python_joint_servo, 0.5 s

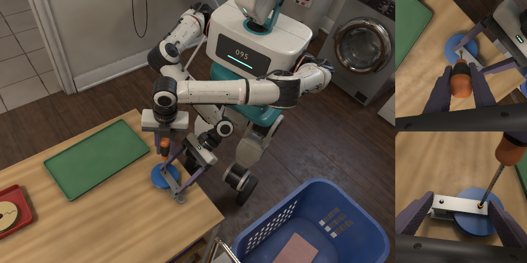R joints 98 -10 -123 93 -128 86 132, 529 12 44, 75 -25 -61, -31 -95 0, 99. L joints 114 -3 -112 58 -58 85 90, 524 -25 185, 1 1 -100, -58 81 0, 29. Torso joints 335. Base. Camera 945 313 999, -53 -29 -79, -58 81 9
right.servo_j([1.711, -0.168, -2.150, 1.625, -2.227, 1.508, 2.309])
right.gripper.move(0.099)
left.servo_j([1.995, -0.054, -1.957, 1.011, -1.015, 1.485, 1.575])
left.gripper.move(0.029)
torso.move(0.335)
base.move(0.000, 0.000, 0.000)

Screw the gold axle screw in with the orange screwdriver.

right.servo_j([1.712, -0.167, -2.149, 1.623, -2.224, 1.504, 2.304])
right.gripper.move(0.089)
left.servo_j([1.926, -0.018, -1.844, 1.027, -1.129, 1.517, 0.413])
left.gripper.move(0.000)
torso.move(0.334)
